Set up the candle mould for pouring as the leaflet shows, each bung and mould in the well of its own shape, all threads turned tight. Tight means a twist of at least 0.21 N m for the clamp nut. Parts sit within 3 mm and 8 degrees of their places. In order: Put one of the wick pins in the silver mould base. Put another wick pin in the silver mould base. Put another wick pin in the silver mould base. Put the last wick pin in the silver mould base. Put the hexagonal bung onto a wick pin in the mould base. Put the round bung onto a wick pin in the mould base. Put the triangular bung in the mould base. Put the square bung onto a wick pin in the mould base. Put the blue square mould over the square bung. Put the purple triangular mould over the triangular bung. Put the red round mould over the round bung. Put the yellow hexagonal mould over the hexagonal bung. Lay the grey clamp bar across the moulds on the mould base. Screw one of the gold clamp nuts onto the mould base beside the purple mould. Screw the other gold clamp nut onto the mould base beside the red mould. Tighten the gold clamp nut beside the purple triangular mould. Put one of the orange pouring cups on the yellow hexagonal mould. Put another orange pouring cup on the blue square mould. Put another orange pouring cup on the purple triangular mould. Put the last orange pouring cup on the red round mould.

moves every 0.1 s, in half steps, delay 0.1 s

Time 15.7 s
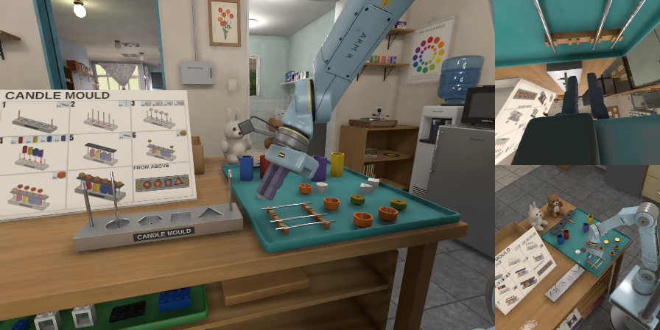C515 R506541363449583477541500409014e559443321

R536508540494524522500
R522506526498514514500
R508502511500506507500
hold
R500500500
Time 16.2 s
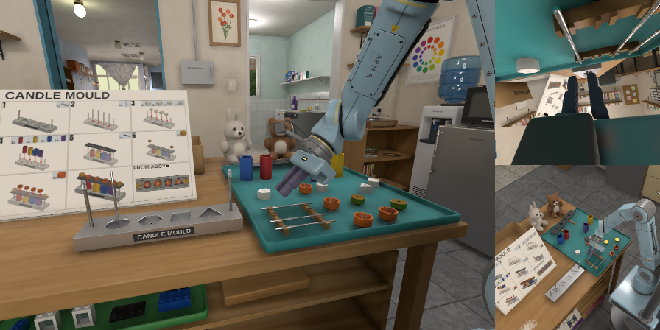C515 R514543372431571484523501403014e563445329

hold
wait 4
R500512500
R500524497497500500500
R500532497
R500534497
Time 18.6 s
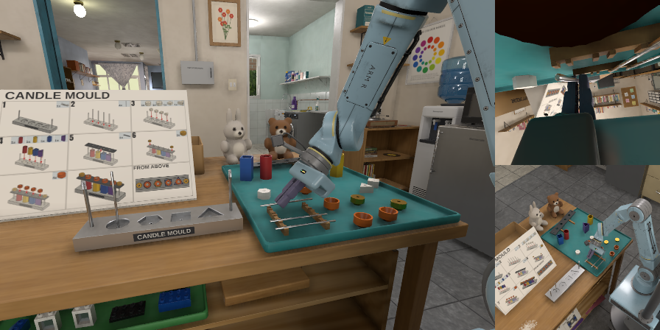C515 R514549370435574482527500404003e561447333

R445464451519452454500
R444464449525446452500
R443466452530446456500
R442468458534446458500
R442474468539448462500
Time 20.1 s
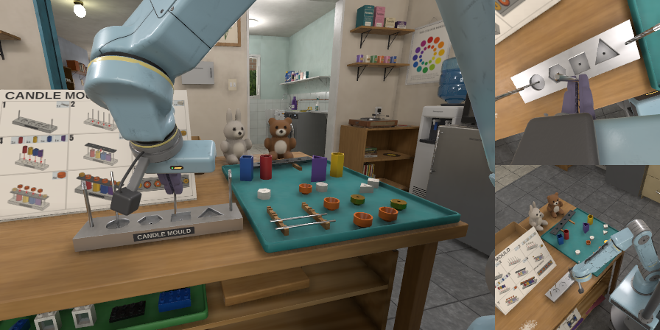C515 R464535352497583555600500505003e533447307

R443512514527472503500
R461508511520480503500
R475506506512488503500
R491502504506494501500
hold
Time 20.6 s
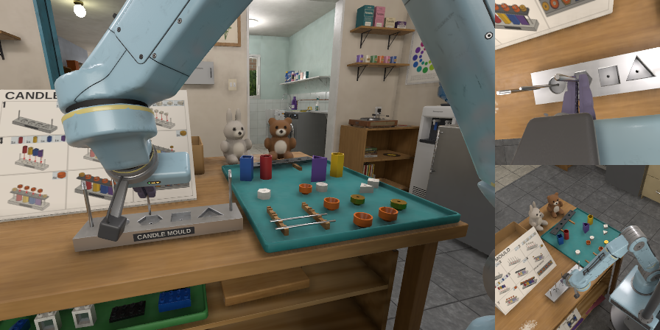C515 R453537354483571568597501524003e525450306

hold
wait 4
R500502500
R500506500
R500510500
R500512500
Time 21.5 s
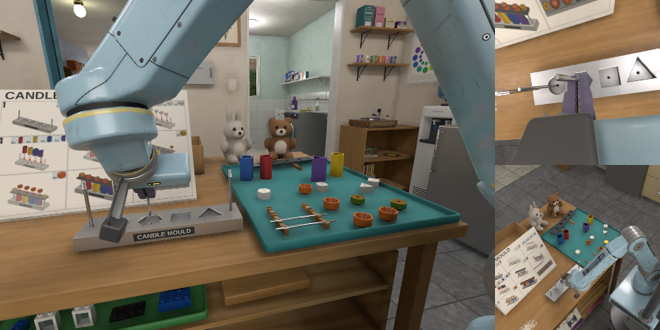C515 R453538354483571568597500524003e524451306

R500510500
R499510498
R499510498
R500510500
R501510502
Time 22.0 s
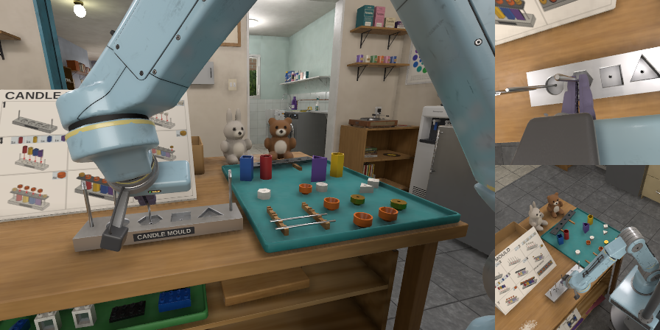C515 R453541354483571568597500524003e522452306

R500510500
R500512500
R500512500
R500510500
R500510500
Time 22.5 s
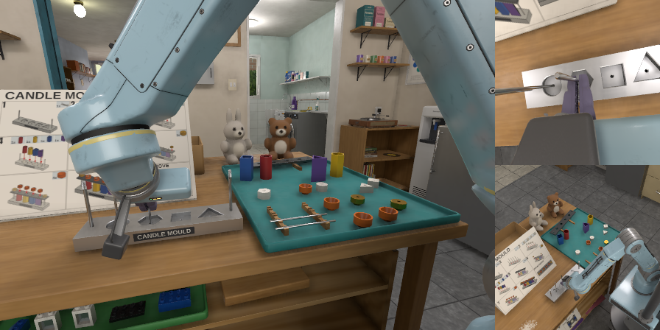C515 R453544354483571568597500524003e521452306

R500508500
hold
hold
R500502500500500500510
R500502500500500500508
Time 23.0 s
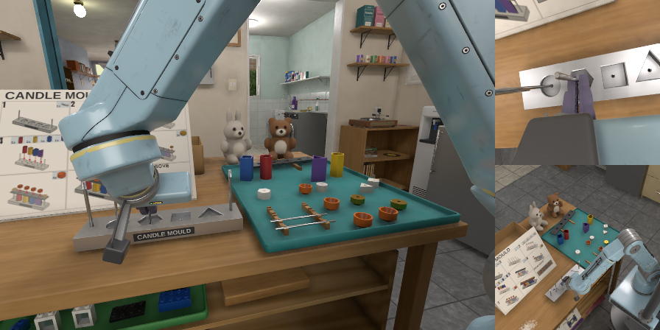C515 R453545354483571568597500524003e520453306

hold
hold
hold
hold
R500490490
R502478479498498501500
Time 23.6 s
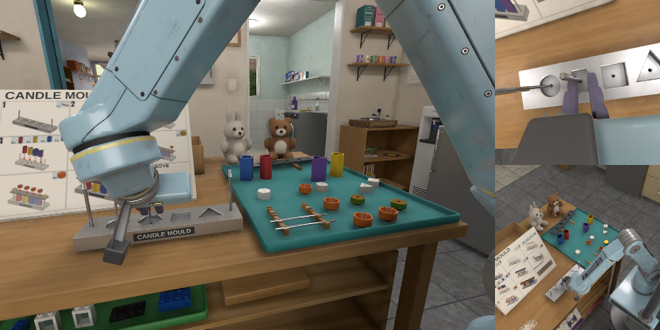C515 R453545354483571568597500524014e520453306

R518468470489488498500
R538468470478478494500
R548476480473472490500
R547488490473472487500
R545494497473472487500
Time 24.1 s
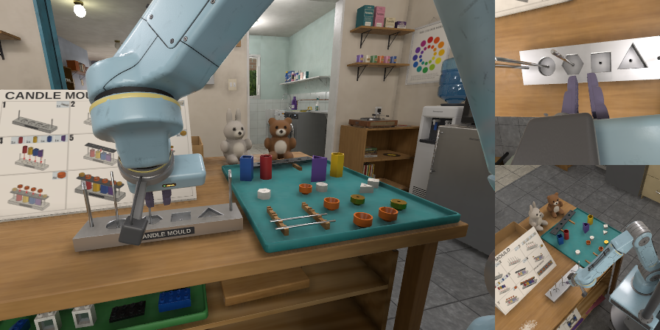C515 R459538348478580555593500537014e533446306

R545494497473470487500
R546496499474470484500
R545496497475472483500
R545496497477472482500
R546496496477470482500
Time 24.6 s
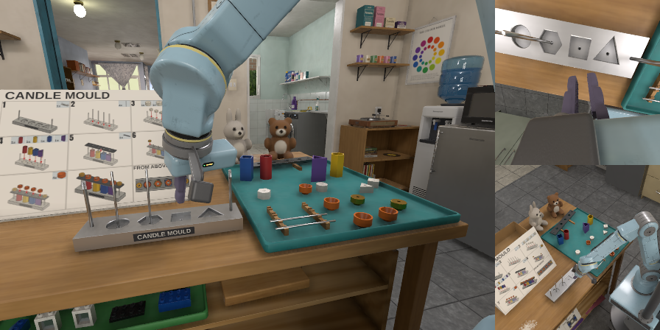C515 R472537347479593529580500560014e546443310

R552498497476466478500
R558498498476462473500
R562502497475460469500
R573508499474454460500
R584512501473446453500
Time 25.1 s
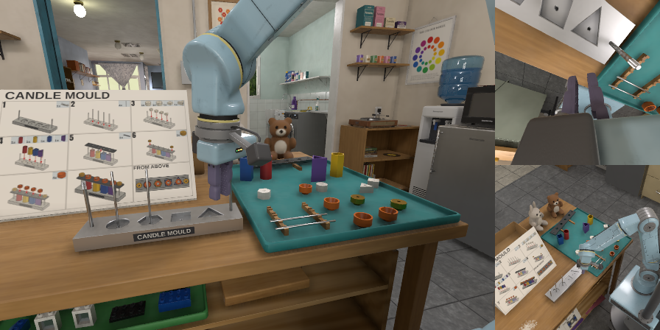C515 R487536347496600503557499582014e551443314

R588514503478446449500
R590516504484446447500
R593518509490448448500
R593518512495450449500
R591518510500452453500
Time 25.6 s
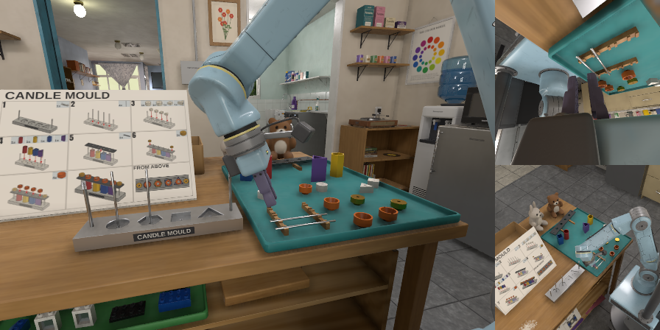C515 R511540348543590495511500599014e547445321

R581516510502458459500
R563510509504468468500
R537506507505480479500
R515504504503490490500
R504502502
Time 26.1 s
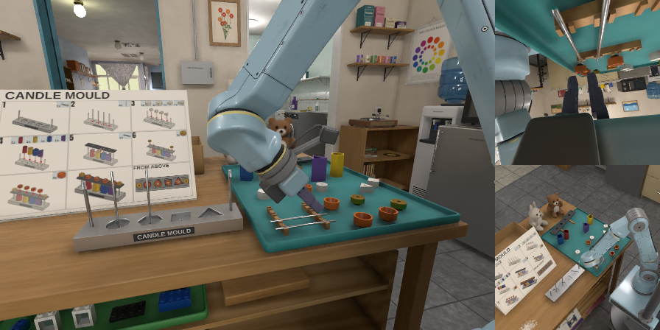C515 R529543351568572515478500598014e545446322

hold
hold
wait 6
R497512500
R496524501
R495532504
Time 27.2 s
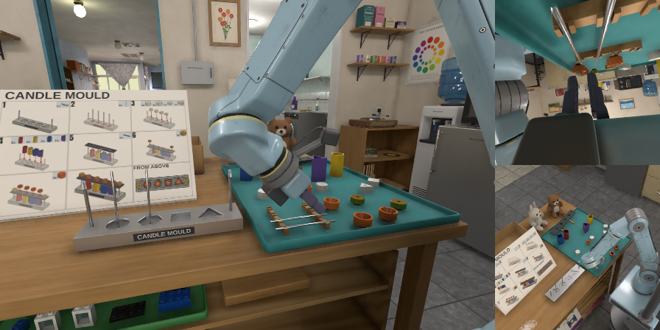C515 R530544351569571516477500597014e544447323

R498532504
R498528504
R498518504
R500508503
hold
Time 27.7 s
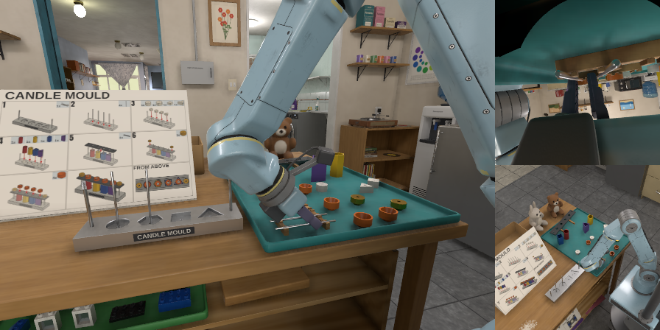C515 R529552352569571516477500597014e539450328

hold
R500500500500500500486
hold
hold
hold
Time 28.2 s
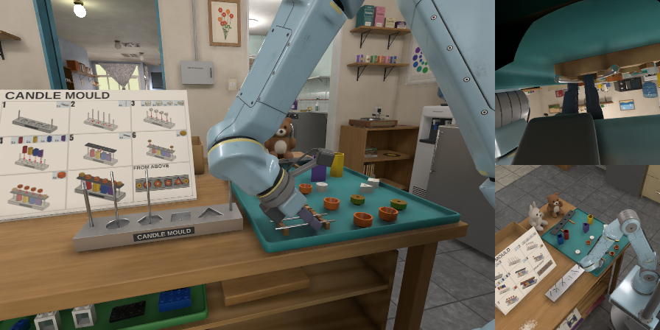C515 R529552352569571516477500597004e539450328

hold
hold
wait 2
R497490500501500502500
R490478500500506507500
R470470499498522521500
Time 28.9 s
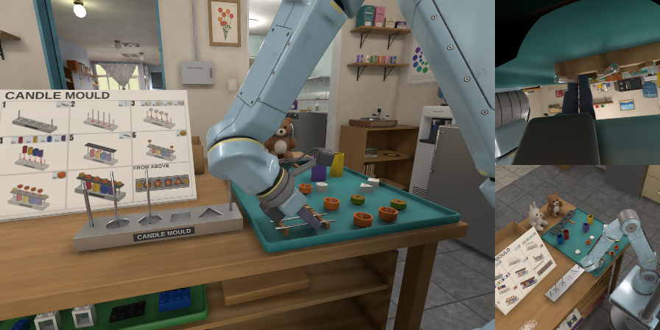C515 R529551352569571516477500597003e540450328

R449468497496536535500
R432466498497546547500
R426466499500550552500
R422466502507552554500
R424470503513552552500
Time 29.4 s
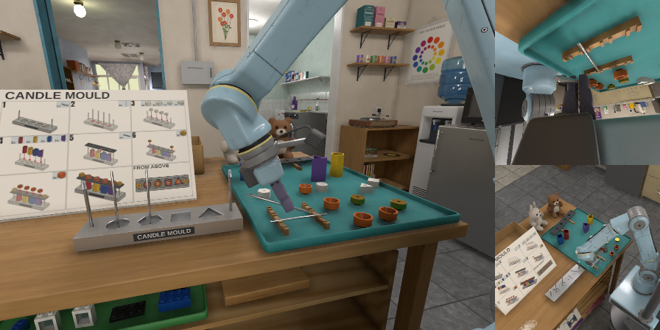C515 R514543351543590496511500599003e548445323

R423476506519554550500
R426484507522552548500
R430492509526550546500
R434496511529550541500
R444500508528544532500
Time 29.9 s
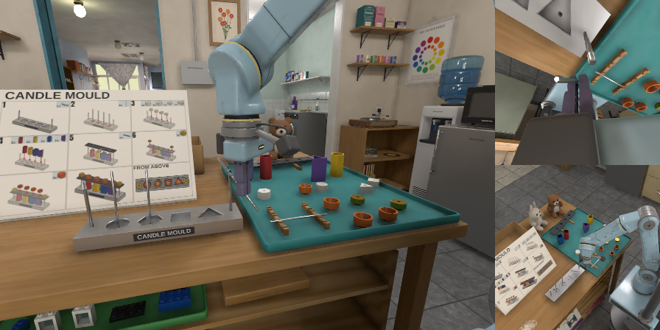C515 R494537353496600503556499583003e554442314

R457502506525534524500
R464502509522528521500
R466502507523528518500
R467500506523528515500
R467500506522526514500
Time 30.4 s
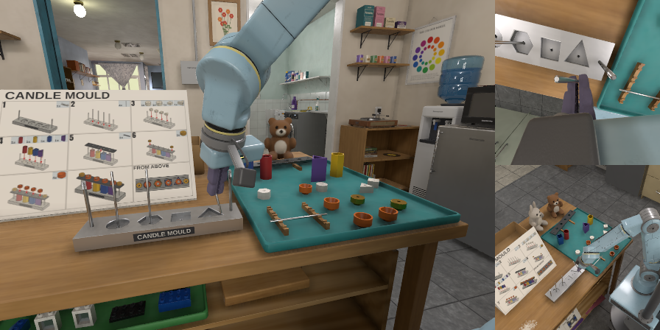C515 R482537355478593530580500560003e552441309

R470500507522526514500e465504483
R469502508524528512500e458506479
R460500506528530512500
R455500510528530512500
R460502509524526510500
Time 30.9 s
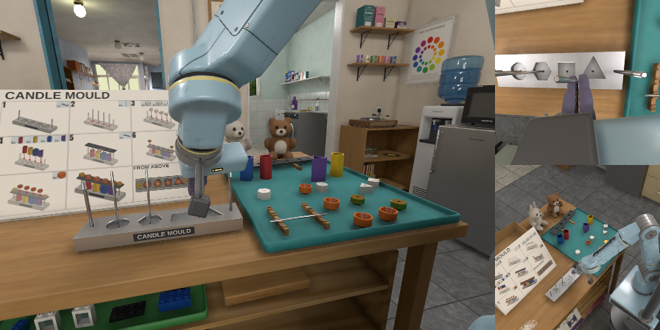C515 R473537356478581555593499538003e542443305

R470502507517518507500
R484502502510510503500
R494500499
hold
hold
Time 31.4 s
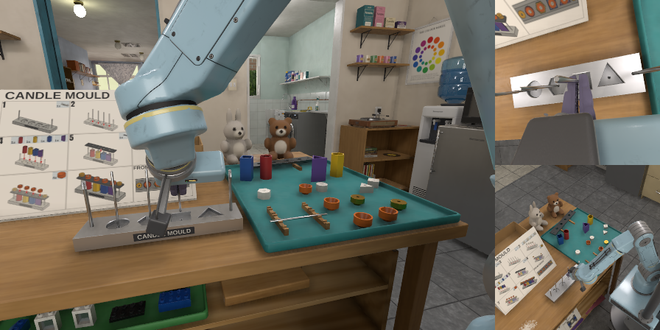C515 R466537358483571568597500524003e532446304

hold
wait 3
R500504500
R500510500
R500512500
R500510500
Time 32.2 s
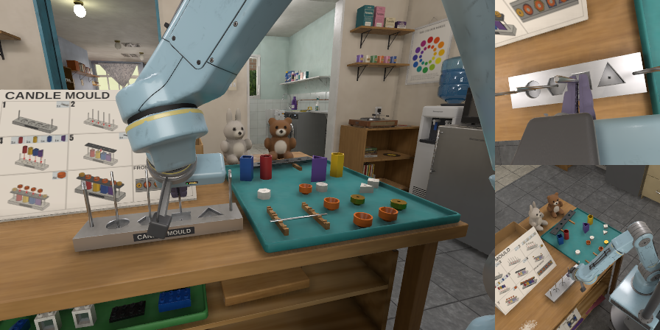C515 R466539358483571568597500524003e532447304

R500510500
R500510500
R500510500
R500510500
R500512500
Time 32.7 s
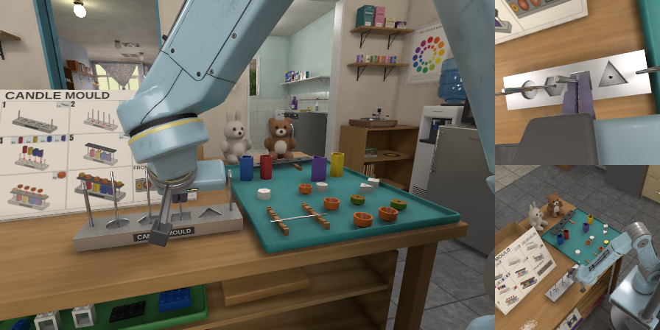C515 R466541358483571568597500524003e530447305

R500510500
R500510500
R500510500
R500510500
R500510500
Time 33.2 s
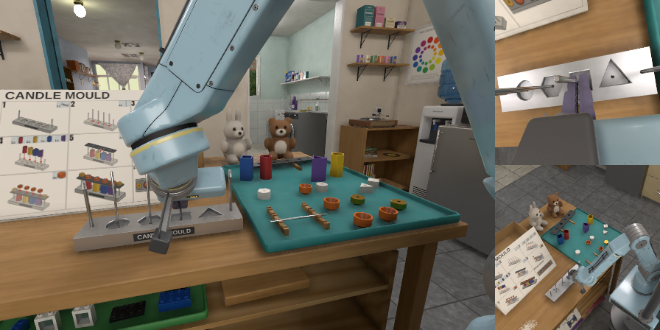C515 R466544358483571568597500524003e528448305

hold
hold
R500502500500500500510
R500502500500500500508
R500500500
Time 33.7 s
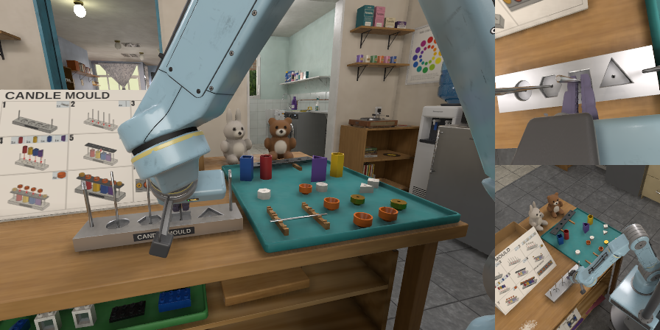C515 R466545357483571568597500524010e527449305

hold
hold
hold
R499492491
R500480480
R514470472492510499500
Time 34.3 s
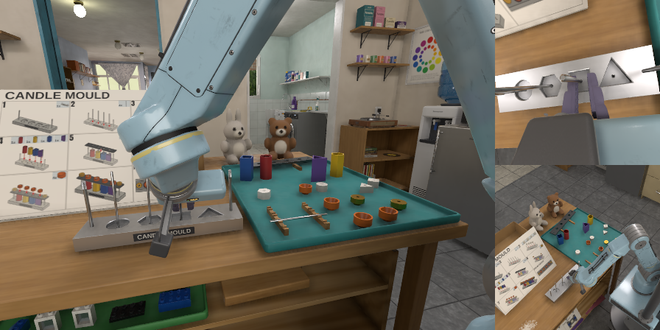C515 R466545357483571568597500524014e528449305

R533466474480522497500
R548474485468532496500
R555486497459540498500
R558492502451546501500
R563492502447550506500
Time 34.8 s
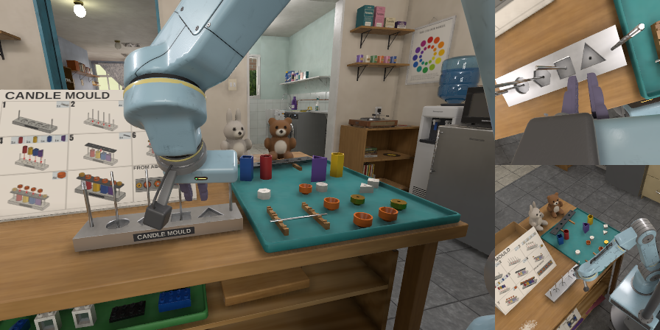C515 R475538352499585553600501501014e538445305

R563492502447554511500
R560496501447554516500
R557500503449554522500
R554506503451554528500
R551510505455554533500
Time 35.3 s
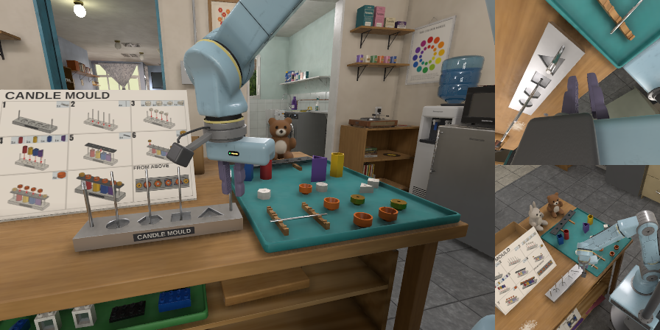C515 R492536353502600506588501453014e548442310

R550512508459554535500
R553516509462556540500
R551518510467554543500
R557518513472554547500
R556518516478550545500
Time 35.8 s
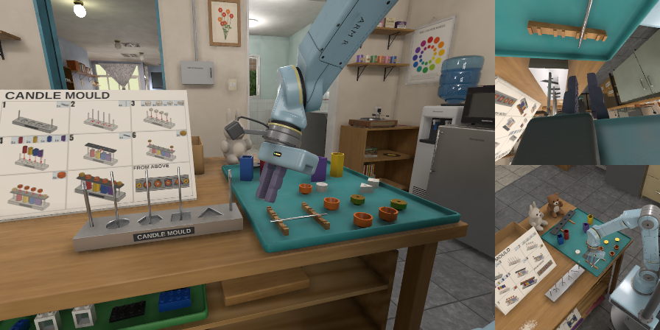C515 R506540355463590477553500416014e558441314

R548514515485540538500
R533508511492526526500
R516504505496516515500
R507502503
hold
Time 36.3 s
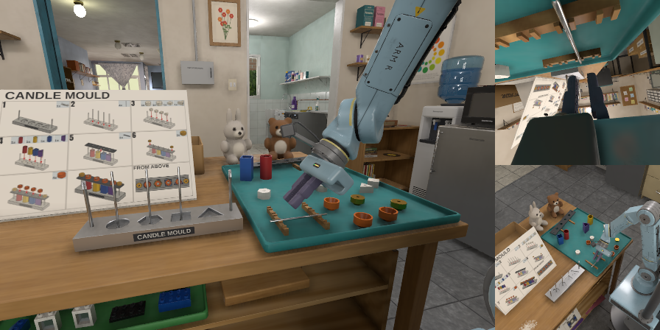C515 R517543358432571484523500403014e563442319

hold
hold
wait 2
R500512500
R502524499
R503532498
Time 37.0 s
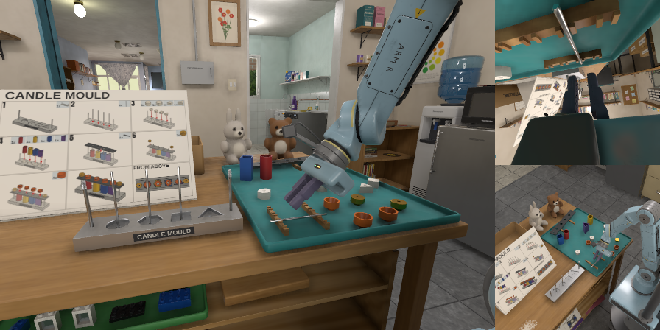C515 R517545358432571484523500403014e563442320

R504532495
R502526496
R502516496
R502508499
R500502500
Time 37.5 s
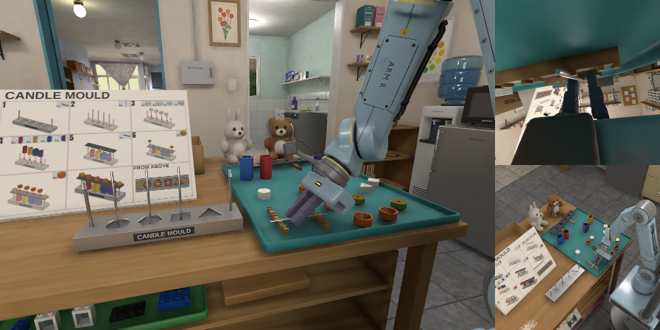C515 R518552357432571484523500403014e561444326

hold
R500500500500500500486
hold
hold
hold
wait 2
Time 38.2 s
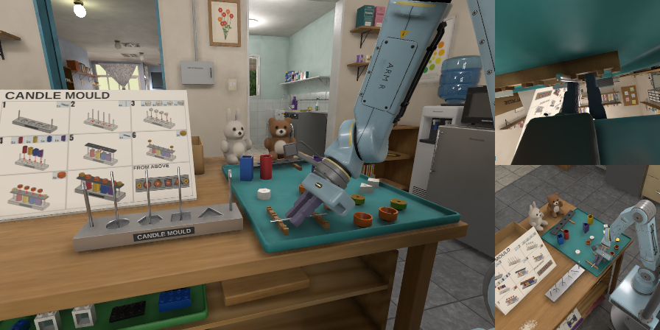C515 R518552357432571484523500403008e561444327

hold
hold
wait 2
R499490498499498498500
R496478498501494494500
R488468497508478480500
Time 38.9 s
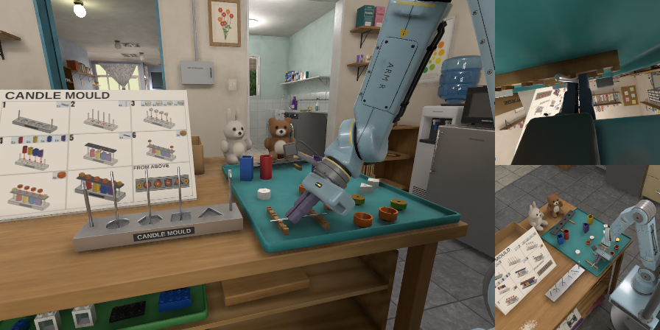C515 R518551357432571483524500403003e561444326

R478466494513460463500
R470468489519450454500
R466474487525448452500
R462478485532446455500
R462480485536446457500
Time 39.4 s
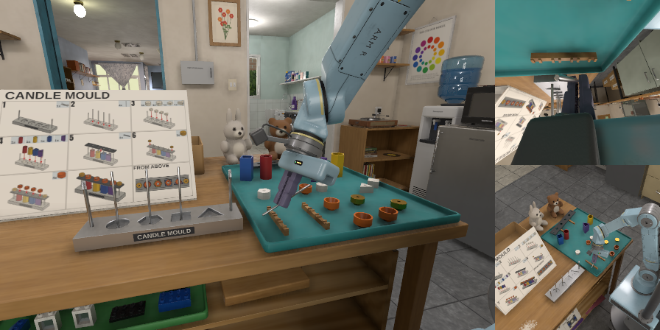C515 R511543355466591477556500417003e558441314

R463480487539448462500
R461478487544446466500
R460478489548446470500
R458478493548446475500
R455484503549448482500
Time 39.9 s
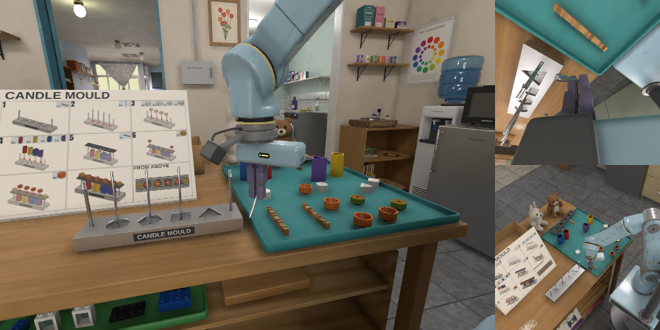C515 R501537351504600508590500456003e554441307

R451490511549450486500
R452498522549454492500
R451504531546454496500
R450510536544456500500
R453512537540462504500
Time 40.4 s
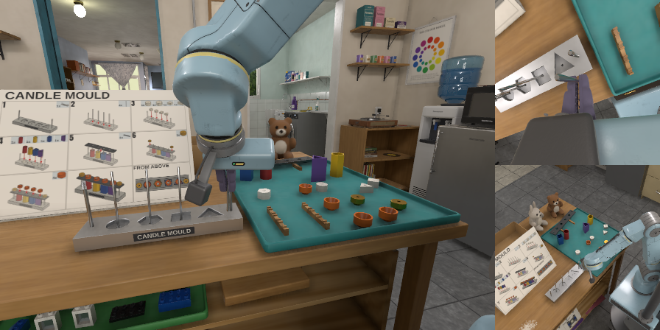C515 R487535355499585552600500501003e548442304

R466512527528472504500e470508499
R480508520517482503500
R493504510508492501500
R501502504503498500500
hold
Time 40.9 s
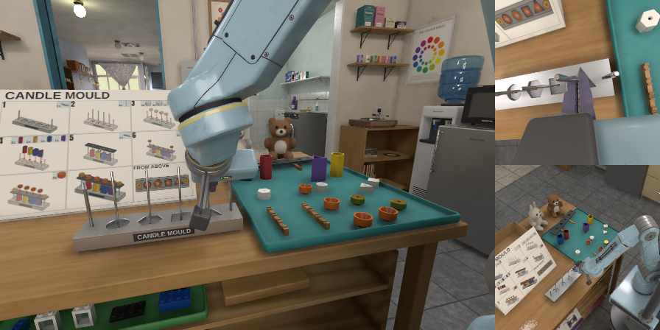C515 R479537361483571568597500524003e541443305

hold
R500500500
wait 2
R500502500
R500506500
R501510502
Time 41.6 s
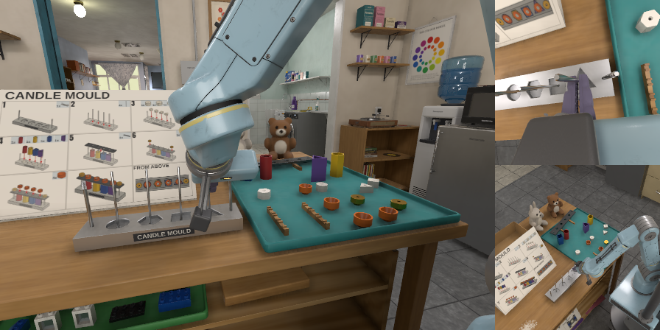C515 R479538361483571568597500524003e541443305

R501510502
R500510500
R500510500
R500512500
R502512499
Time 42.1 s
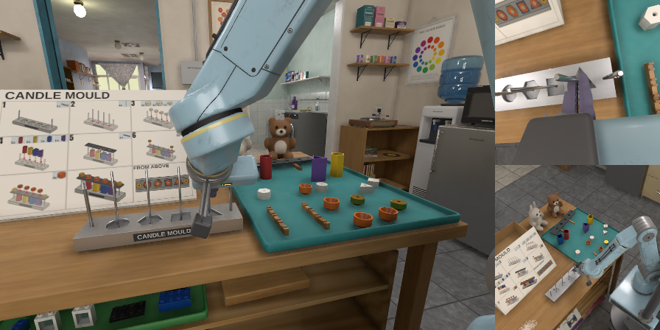C515 R479540361483571568597500524003e540444305

R500510500
R500508500
R500510500
R500512500
R500512500502500499500
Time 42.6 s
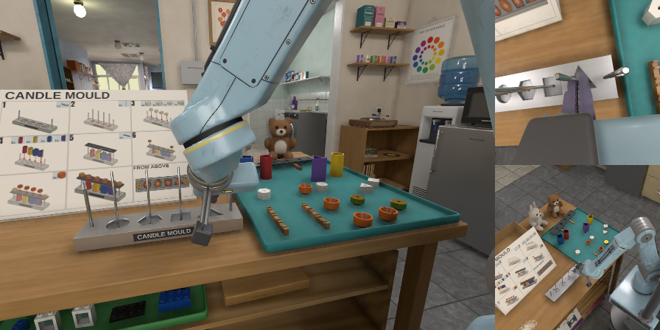C515 R479543361483571568597500524003e537445306

R500510500
R500506500
hold
hold
R500502500500500500510
R500502500500500500508
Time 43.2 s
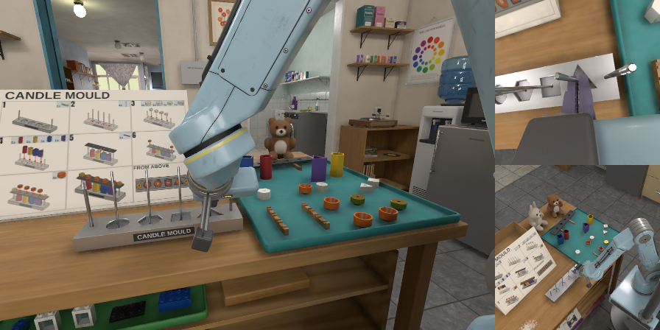C515 R479545361483571569597500524003e536445306

hold
hold
hold
hold
R499490491
R500478480497500500500
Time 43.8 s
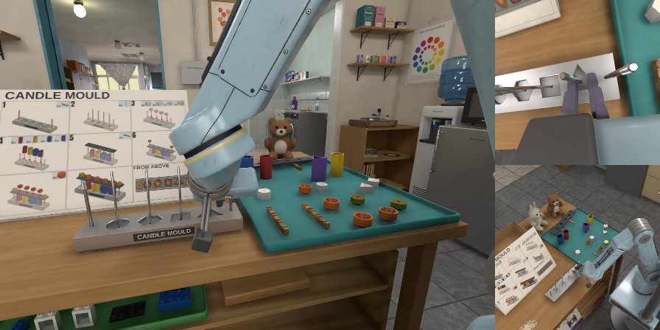C515 R479545360483571569597500524014e535446307

R522470476486500498500
R546470482474500494527e574478493
R555476490467500492500e574482501
R551486503464500491500e555488505
R549492509464500491500e542492507
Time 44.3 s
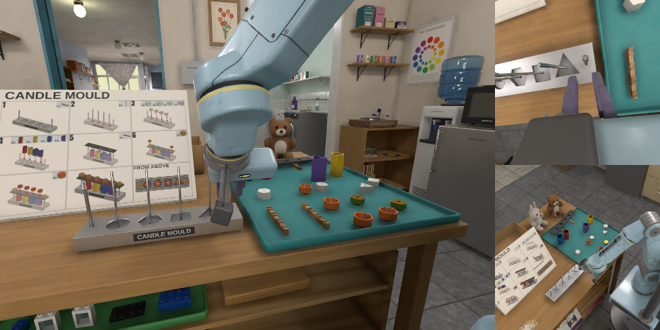C515 R488538356487583554597500524026e549441305

R548494512464500491500e533496508
R548496512463500493500e524500512
R541500515460500492500
R537504520459498490500
R534506523456498490500
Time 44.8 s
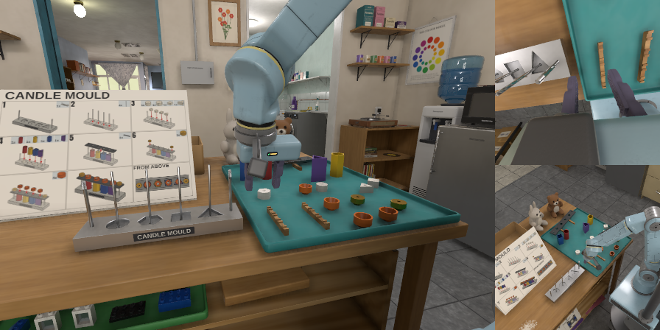C515 R500537360495597522597500523041e557440308

R528512532450500489500
R517522547439500487500
R507526557435498485500
R498524563436498487500
R494518564442500488500
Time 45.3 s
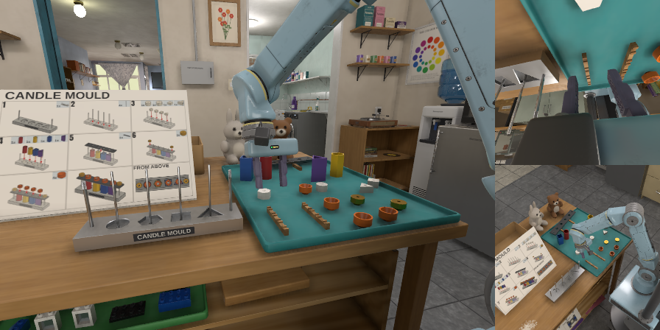C515 R505541372507595470597500524041e551448333

R493512562449500487500
R494506556455498488500
R494504549461500491500
R494502539473500493500
R498500521485500496500
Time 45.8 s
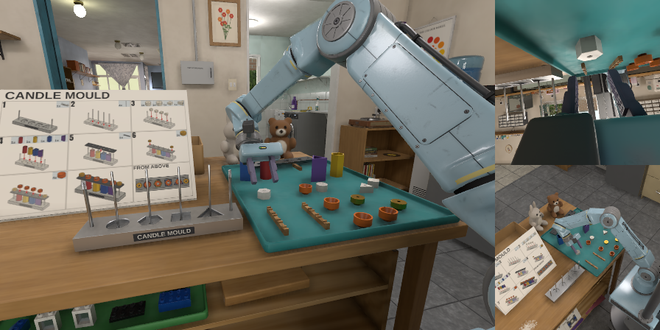C515 R503544388516573433597500523041e543471363

R499500508
hold
hold
hold
hold
hold
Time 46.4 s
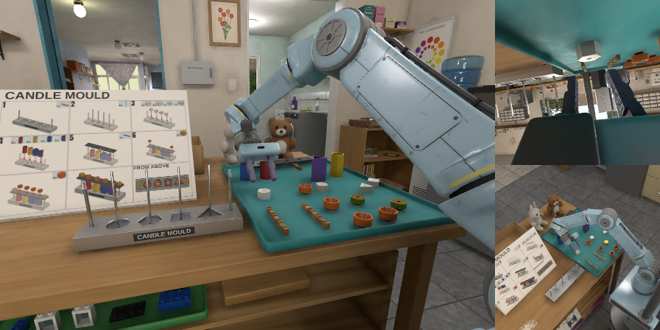C515 R503544389517570430597500523041e542476367

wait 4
R500508500
R503518500
R504526502
R504530502
R503526500
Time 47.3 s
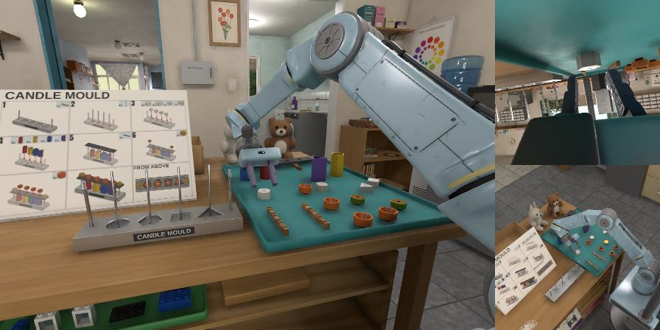C515 R504548390517570430597500523041e541477367

R503516500
hold
hold
R500500500500500500485
hold
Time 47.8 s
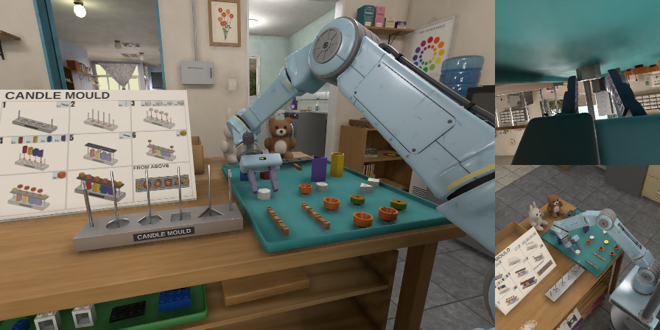C515 R504551390517570430597500523041e541478369

hold
hold
hold
hold
R500486493500500500490
R497472482
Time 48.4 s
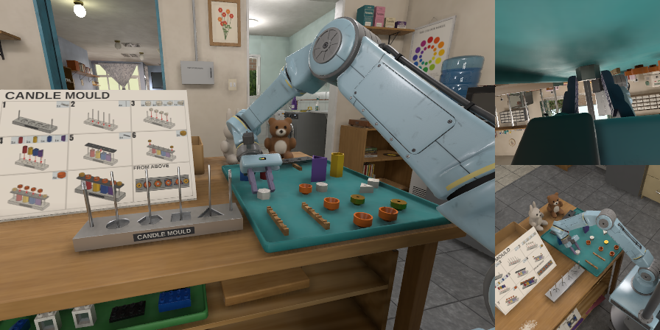C515 R504551390517570430597500523032e541478369

R486460456
R471454432
R449450433
R429448450
R413448462
